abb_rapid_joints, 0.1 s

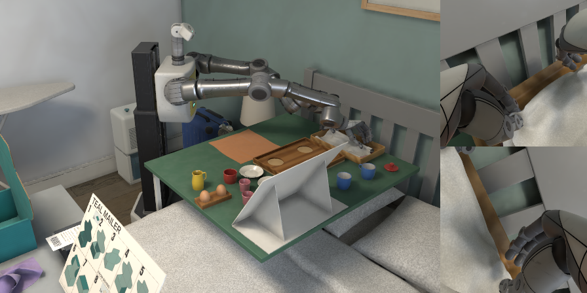R joints 99 32 -140 34 -160 -18 -90, 956 -292 51, 55 -21 -81, 65 72 25, 28, tips 15 29 134, 25 72 135, 7 73 135, -11 73 132. L joints 95 8 -95 55 52 -58 116, 839 -166 49, 26 -30 -92, -91 -39 -13, 0, tips 19 -52 131, 22 -65 136, 6 -58 134, -11 -56 132. Torso joints 551. Base. Camera 449 -2114 978, -8 88 -47, 100 8 -1
T_ROB_R: MoveAbsJ [99.4,31.7,-140.1,34.0,-160.0,-17.8,-90.0], vmax, fine, tool0;
T_ROB_R: g_MoveTo 27.6;
T_ROB_R: Set_thumb [14.9,28.7,134.5];
T_ROB_R: Set_index [24.9,72.4,135.3];
T_ROB_R: Set_middle [6.6,72.6,135.4];
T_ROB_R: Set_ring [-11.4,73.5,131.7];
T_ROB_L: MoveAbsJ [94.7,7.7,-94.7,55.4,51.7,-58.2,116.0], vmax, fine, tool0;
T_ROB_L: g_MoveTo 0.0;
T_ROB_L: Set_thumb [19.1,-52.0,130.9];
T_ROB_L: Set_index [22.0,-64.7,135.8];
T_ROB_L: Set_middle [6.1,-58.1,134.0];
T_ROB_L: Set_ring [-11.0,-56.2,131.5];
Set_torso [551.5];
Set_base [0.0,0.0,0.0];

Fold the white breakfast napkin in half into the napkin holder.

T_ROB_R: MoveAbsJ [100.1,32.1,-141.5,35.4,-157.6,-18.8,-92.0], vmax, fine, tool0;
T_ROB_R: g_MoveTo 27.8;
T_ROB_R: Set_thumb [14.5,28.6,134.5];
T_ROB_R: Set_index [24.4,72.8,135.2];
T_ROB_R: Set_ring [-11.3,73.5,131.7];
T_ROB_L: MoveAbsJ [94.7,7.8,-94.7,55.4,51.7,-58.3,116.0], vmax, fine, tool0;
T_ROB_L: Set_thumb [22.0,-79.9,114.4];
T_ROB_L: Set_index [21.3,-40.2,124.7];
T_ROB_L: Set_middle [5.8,-49.0,129.3];
T_ROB_L: Set_ring [-11.0,-56.7,131.5];
Set_base [0.1,0.0,0.0];
